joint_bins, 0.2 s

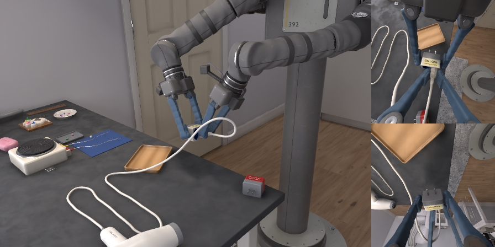R joints 102 -23 127 93 77 90 7, 606 -258 124, 26 41 -87, -94 30 -14, 58. L joints 78 -10 -87 43 -104 76 -84, 608 -213 129, -2 -47 -88, -94 31 -14, 15. Camera 1461 107 545, -84 -38 -39, -39 92 -5

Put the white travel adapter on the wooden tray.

128 128 128 128 128 128 128 57 128 128 128 128 128 128 128 0
